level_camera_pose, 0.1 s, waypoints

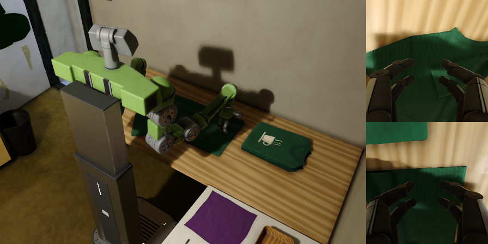R 245 1185 1391, 1 100 2, -56 2 -83, 43, tips 18 -30 146, 18 29 146, -18 29 146, -18 -29 146. L -248 1176 1666, 5 100 8, 36 -9 93, 48, tips 18 32 147, 18 -32 147, -18 -32 147, -18 32 147. Base. Camera 1305, 0 64 77, 100 0 0
R561796598501600502444502417043t500500500i500500500m500500500r500500500 L438794666505600508536491593048t500500500i500500500m500500500r500500500 B500500500

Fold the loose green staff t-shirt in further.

R558798594500600501443501418042t500502501i500499501m500499501r500501501 L436795656505600507529492595041t500498500i500503500m500503500r500497500
